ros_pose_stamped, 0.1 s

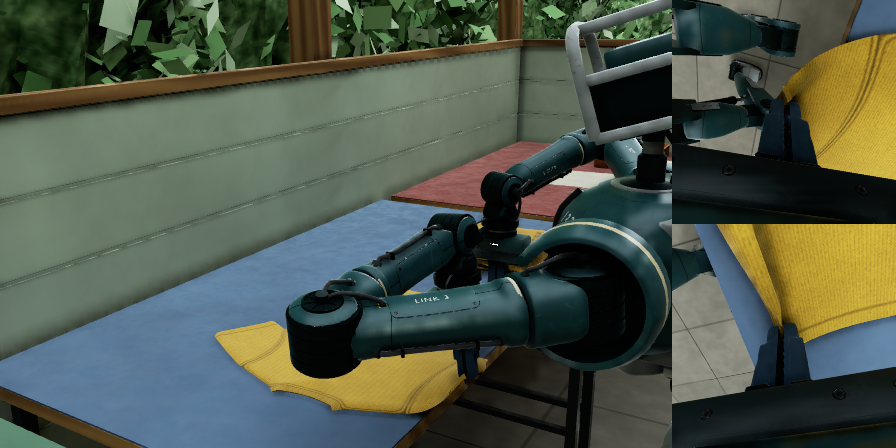R 329 -224 823, 0 1 -100, 100 0 0, 3. L 237 129 838, -14 -1 -99, 99 1 -14, 3. Base. Camera -165 1082 1354, 53 -80 -27, -84 -55 -2
right_pose: {position: {x: 0.3292, y: -0.2236, z: 0.8235}, orientation: {x: -0.708, y: -0.706, z: -0.002, w: 0.002}}
right_gripper: {position: 0.0033}
left_pose: {position: {x: 0.2365, y: 0.1292, z: 0.8379}, orientation: {x: -0.702, y: -0.708, z: 0.053, w: 0.048}}
left_gripper: {position: 0.0034}
base: {forward: 0.0000, left: 0.0000, turn_left: 0.000}

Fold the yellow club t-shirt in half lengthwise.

right_pose: {position: {x: 0.3296, y: -0.2239, z: 0.8239}, orientation: {x: -0.708, y: -0.706, z: 0.000, w: 0.002}}
right_gripper: {position: 0.0006}
left_pose: {position: {x: 0.2376, y: 0.1295, z: 0.8399}, orientation: {x: -0.703, y: -0.708, z: 0.053, w: 0.049}}
left_gripper: {position: 0.0013}
